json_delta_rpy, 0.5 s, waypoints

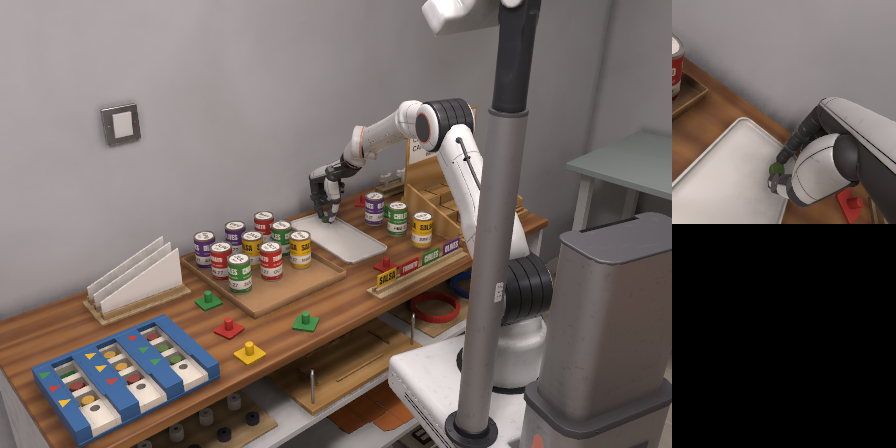R 844 28 27, 4 1 -100, 96 29 4, 6, tips 21 46 177, 22 85 179, 8 62 105, -14 57 94, -30 55 84. Base. Camera -713 709 820, 82 -38 -44, -42 -91 0

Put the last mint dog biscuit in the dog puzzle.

{"arm": {"position": {"x": -2.1, "y": 5.3, "z": 8.3}, "rotation": {"roll": 0.0, "pitch": -0.1, "yaw": 0.0}, "grip": 0.00, "thumb": {"thumb_x": 0.1, "thumb_y": 3.7, "thumb_z": -1.7}, "index": {"index_x": -0.2, "index_y": -3.9, "index_z": -1.8}, "middle": {"middle_x": 0.1, "middle_y": 0.3, "middle_z": -5.8}, "ring": {"ring_x": 0.1, "ring_y": 1.5, "ring_z": -5.6}, "little": {"little_x": 0.4, "little_y": 1.3, "little_z": -4.1}}, "base": {"forward": 0.0, "left": -0.1, "turn_left": 0.0}}
